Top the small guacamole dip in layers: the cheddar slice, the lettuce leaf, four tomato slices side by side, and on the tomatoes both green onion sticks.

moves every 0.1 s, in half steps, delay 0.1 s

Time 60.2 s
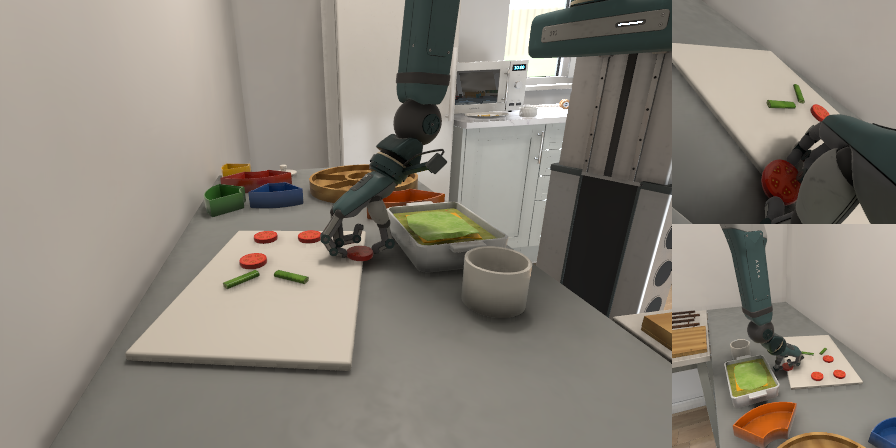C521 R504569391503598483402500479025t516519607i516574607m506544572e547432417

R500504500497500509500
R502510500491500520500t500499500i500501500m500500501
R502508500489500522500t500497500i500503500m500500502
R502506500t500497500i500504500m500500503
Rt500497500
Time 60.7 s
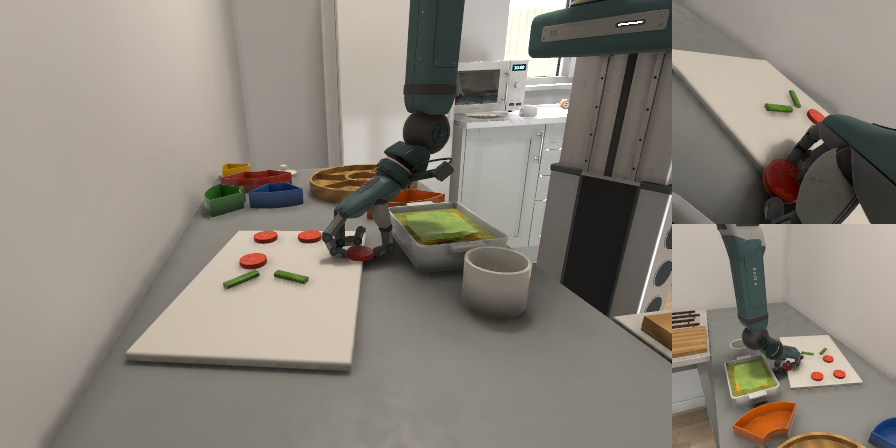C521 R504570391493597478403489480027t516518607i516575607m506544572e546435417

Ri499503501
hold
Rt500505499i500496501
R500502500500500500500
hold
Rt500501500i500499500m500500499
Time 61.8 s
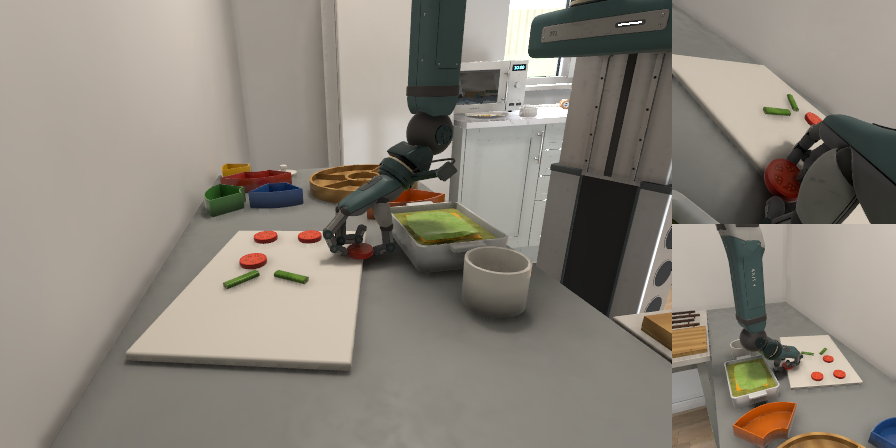C521 R504568391492597477403487480025t516519606i516575607m506544571e546434417

R529436520500496514500
R548448533503492518500i500499500
R566474547509490519500
R577496553514490510500
R579502555518490499500t500501500
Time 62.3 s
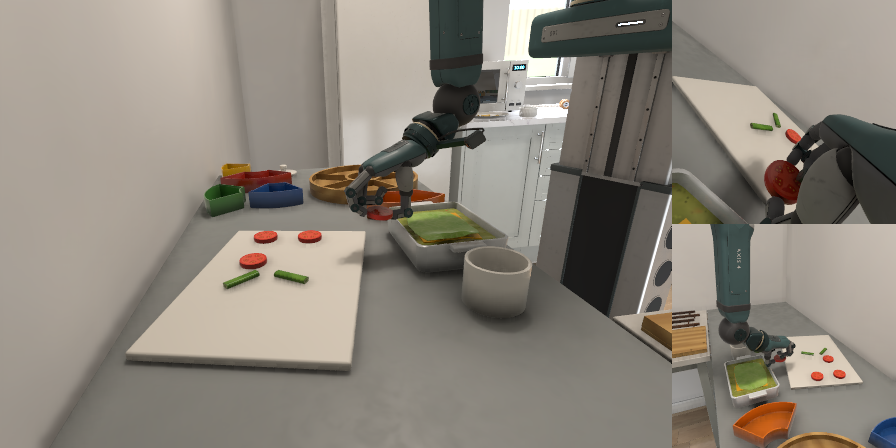C521 R514555398480596479407475474025t516519606i516575607m506544570e548424419

R568508546521490491500
R554522536521492481500
R536530527519494477500
R521528515513496482500
R511520508508498489500
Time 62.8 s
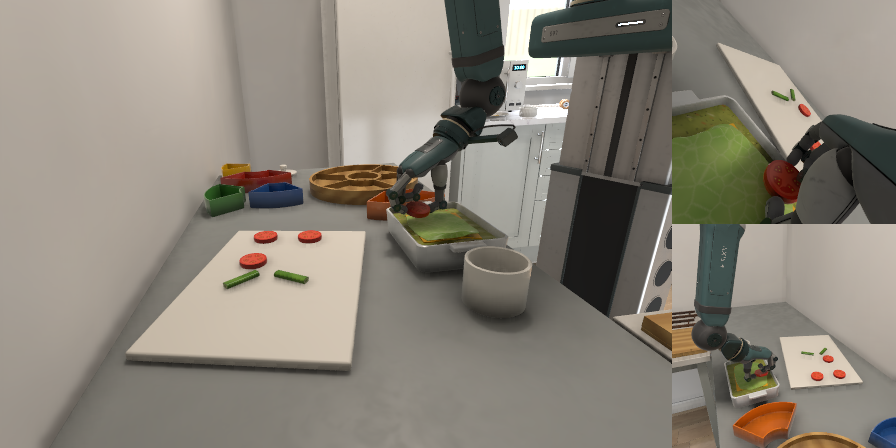C521 R531559410491600495408490463025t516519606i516575607m506544570e548422421

R505508503503500493500
hold
hold
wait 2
Rt500499500i500501500m500500502
Rt500496501i500503501m500500503
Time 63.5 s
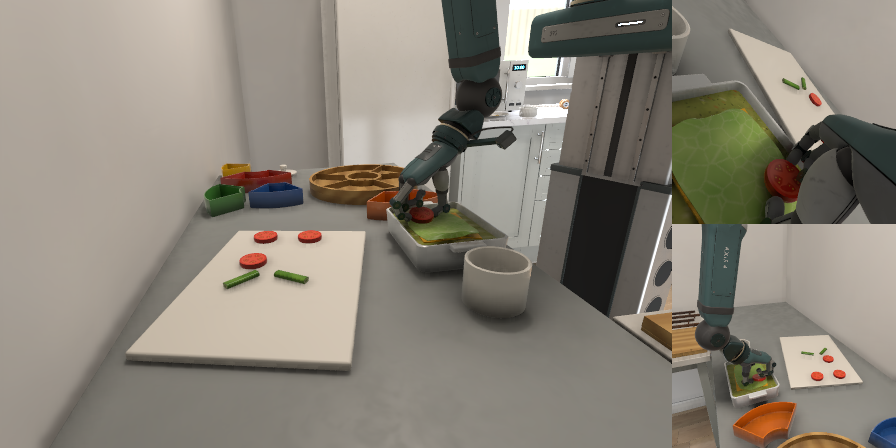C521 R532562411497600499407497462025t516519606i516575607m506544570e548423422

Rt500496501i500504501m500500503
Rm500500502
hold
R492488501499500504500
R480468501496502511500i499500500
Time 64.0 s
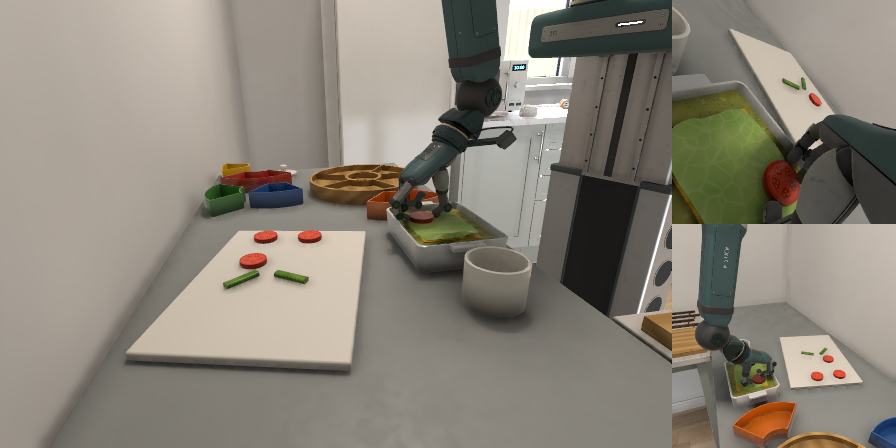C521 R532562411497600499407497462031t516515607i516579608m506544574e548423422

R468454501493504517500
R454454501490504526500
R441470501489506532500
R431494500487506534500
R421512500490506528500
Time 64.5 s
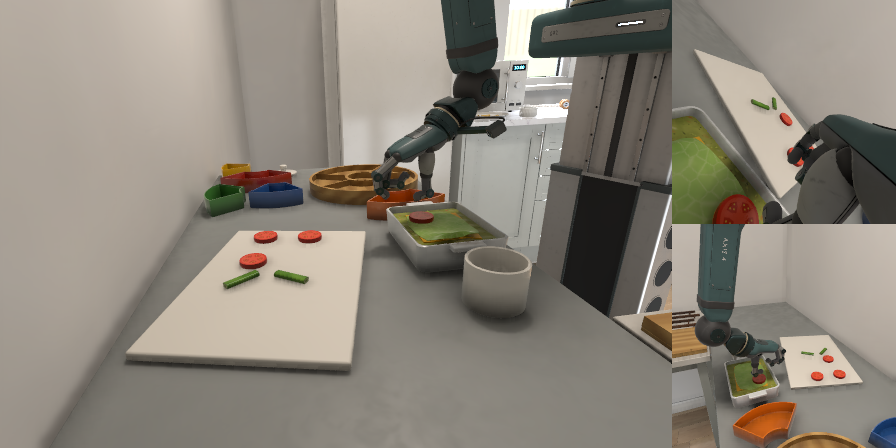C521 R521552411478597492409476467031t516515607i516579608m506544574e548420425

R409518502495508517500
R399520501499508504500
R399520501504506489500
R409522502507506477500
R423526502509504468500
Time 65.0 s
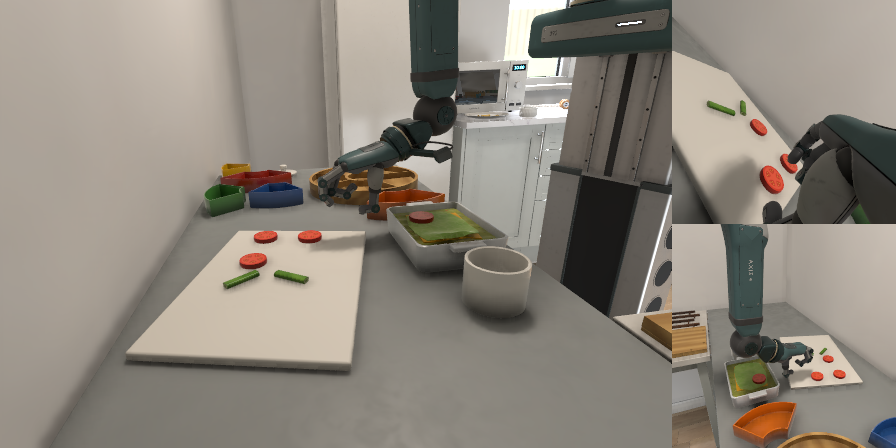C521 R496557411468594490410467473031t516515607i516579608m506544574e543428429

R444528503509504468500
R460528502508502472500
R476522502505502481500
R490508502
hold
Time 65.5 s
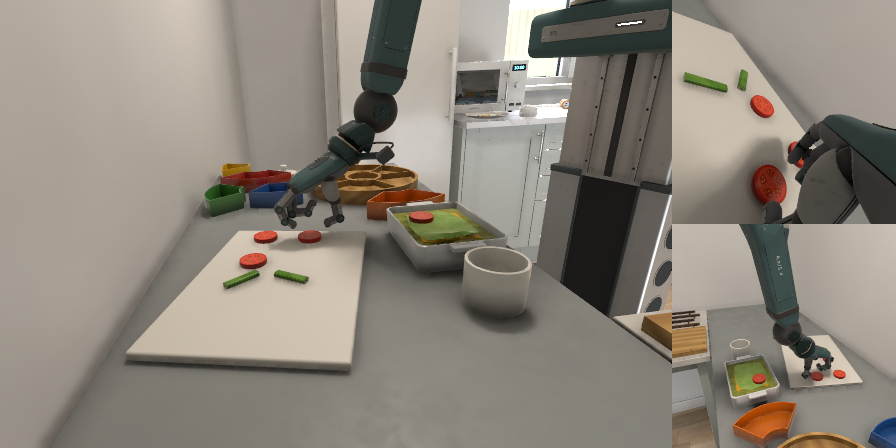C521 R483564411493600498404492475031t516515607i516579608m506544574e542431431

hold
R500500500
R500502500
R500512498501500496500
R497522496503498491500
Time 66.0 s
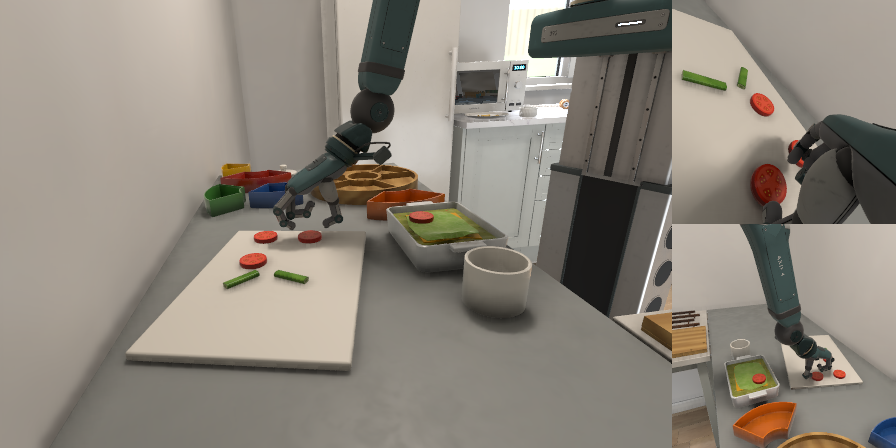C521 R482564411493600498403493475031t516515607i516579608m506544574e542431431

R497522496502498490500
R497518496503500491500
R500510498
hold
R500502500
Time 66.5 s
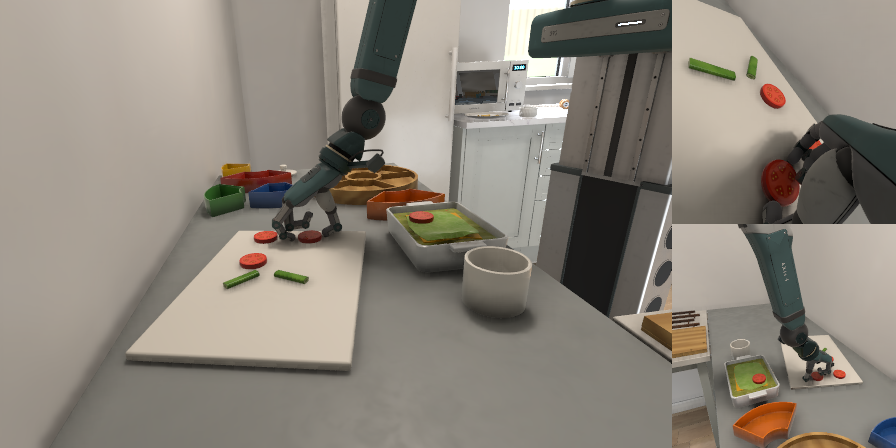C521 R482569411500600500403500474031t516515607i516578608m506544574e541435430

hold
Rt500503499i500495500
Rt500504499
hold
Ri500499499
Rm500500499
Rt500501500m500500498
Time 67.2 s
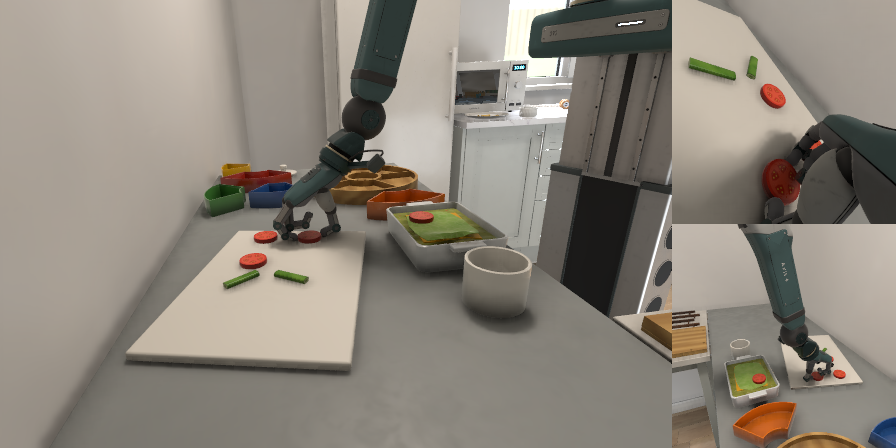C521 R482569411500600500403500474026t516519607i516574608m506544574e541435430

R502500498500500500500
R517500491498502500500m500500498
R535500480494504499500
R552500472490506498500
R562500466490506498500
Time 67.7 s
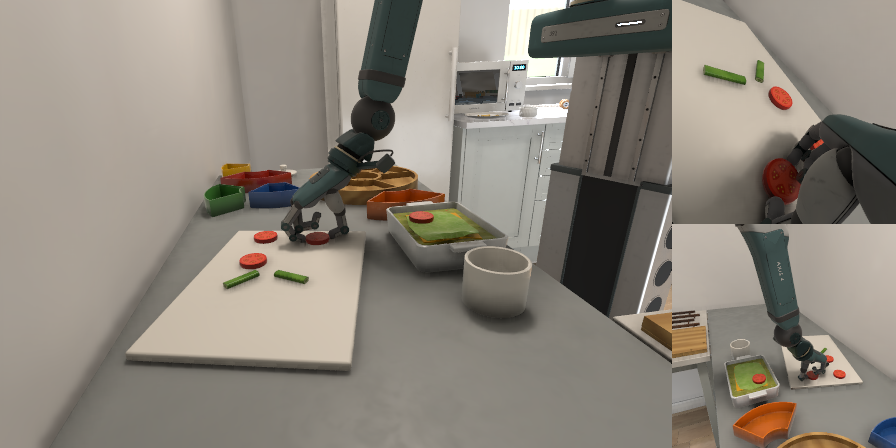C521 R487569408501600496403500476025t516519607i516575607m506544571e542434429

R565500464490504498500
R563500464490504498500
R552500470490504498500
R539500476493502497500
R520500487
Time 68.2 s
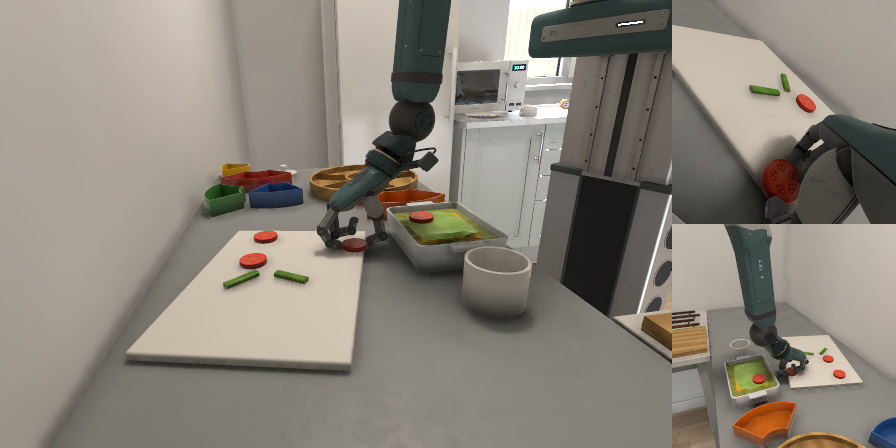C521 R503569399502599487402500480025t516519607i516575607m506544571e545431422

R505500495498500498500
hold
R500502500500500500500
R502502500498500502500
R502506500494500513500t500499500m500500501
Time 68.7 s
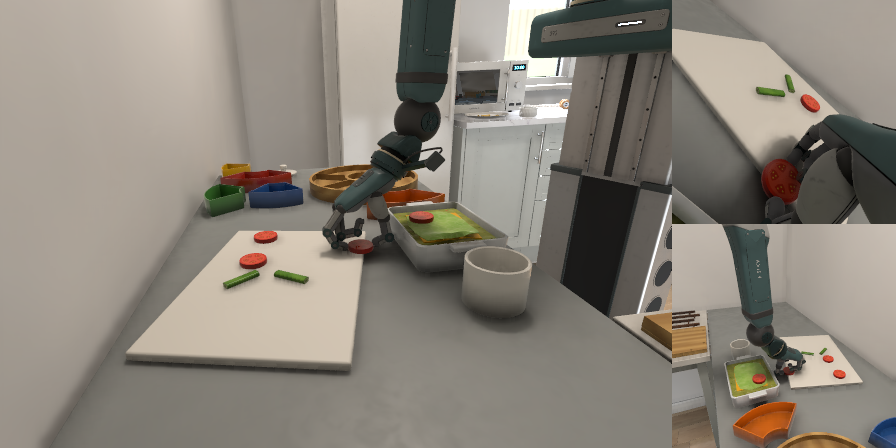C521 R505569398503599486402500480025t516519607i516575607m506544571e546431421

R500510500489500524500t500498500i500502500m500500502
R500506500493500519500t500497500i500503500m500500503
Rt500497500i499504501
R500502500
hold
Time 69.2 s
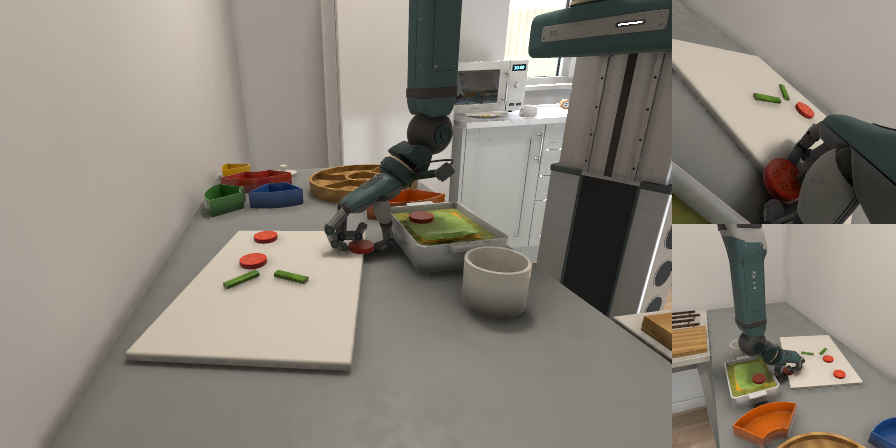C521 R505570397490598481403487480030t516516607i516577607m506544574e545435420

Rt500505500i500496501
Rt500502500i500499501m500500499
Ri500499500m500500498
Rt500501499i500499500m500500497
Ri500498500
R500496500m500500498
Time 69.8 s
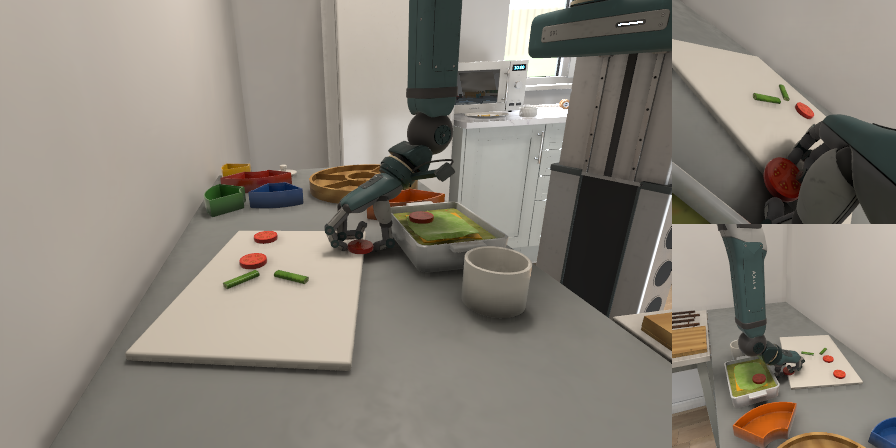C521 R505570397490598481403486480026t516519606i516576607m506544572e545435420

R502488500
R502468502500500502500
R509446503501498506500
R521430507504492512500i500499500
R534426511507488517500
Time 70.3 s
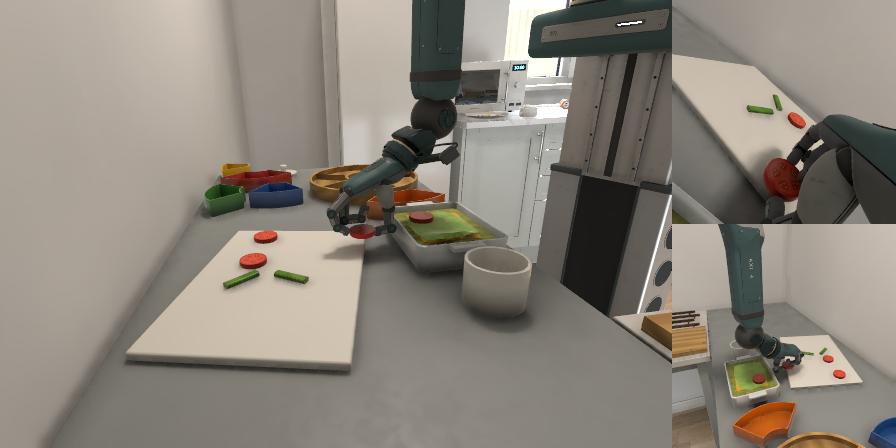C521 R506561398488597481404484479025t516519606i516575607m506544570e546429421

R547452517510484523500
R560486521514480524500t500501500
R566504522519478519500
R568508524522478515500i500499500
R571508526526478510500
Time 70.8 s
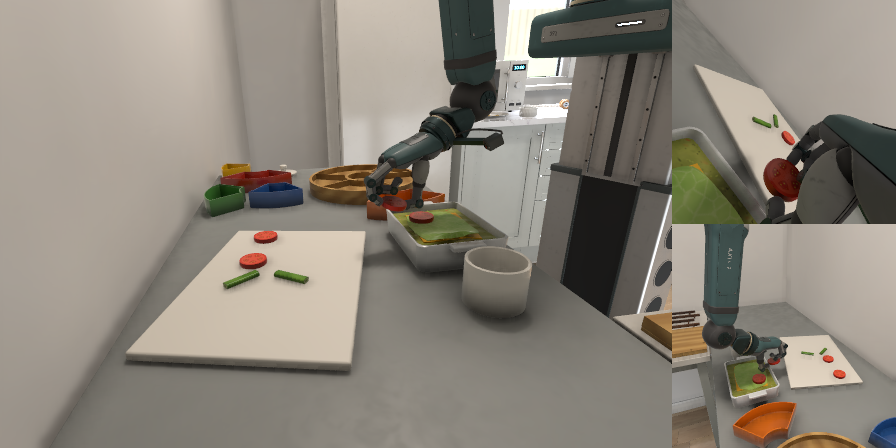C521 R520553404472595490413470459025t516520606i516575607m506544570e548423420

R568508524527476504500
R562508521528478496500
R558510520527480490500
R549518519526482484500
R541526514523484480500
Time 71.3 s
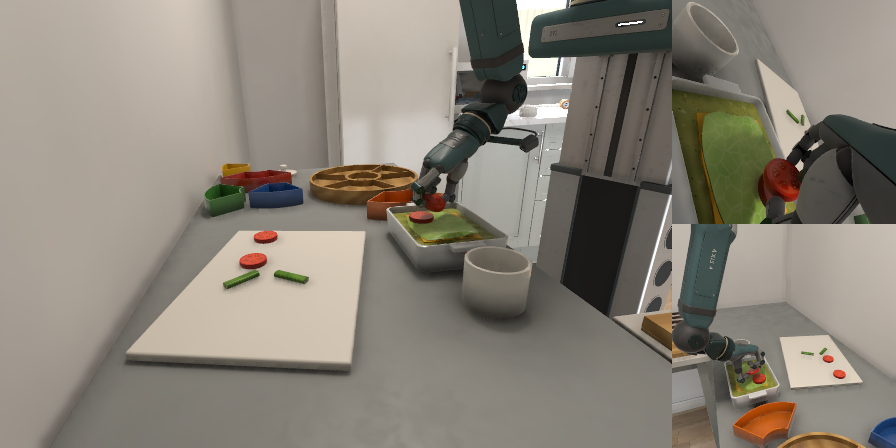C521 R537556411474596508424485437025t516520606i516575608m506544570e549424418

R530528510519488481500
R519524507516490483500
R511514504
hold
hold
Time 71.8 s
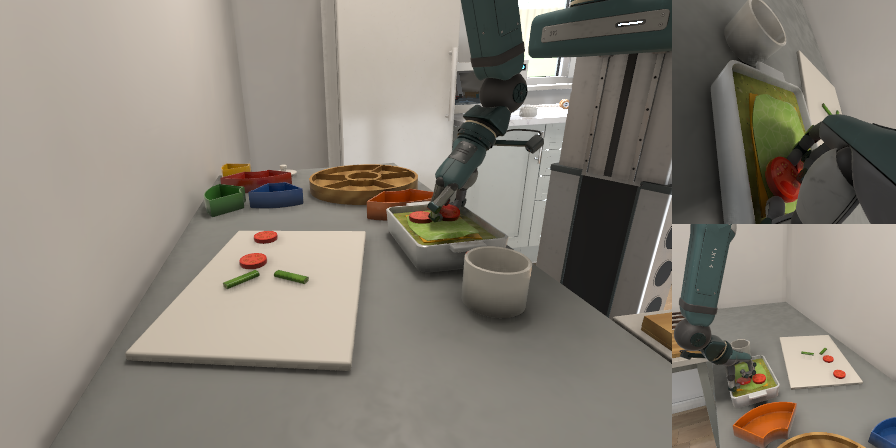C521 R544562414485597520430503429025t516520606i516575608m506544570e550423416

hold
hold
Rt500498501i500501500m500500502
Rt500496502i500503501m500500503
Rt500496502i500504501m500500504
Rt500497501m500500502
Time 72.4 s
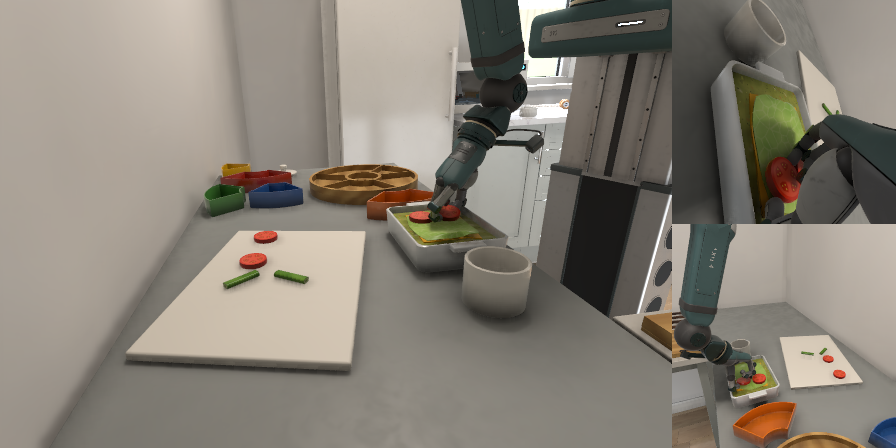C521 R544562413485597520429503429027t516518607i516576608m506544572e550423416

Ri499503500
hold
hold
R490494498498502502500
R475478494495504507500
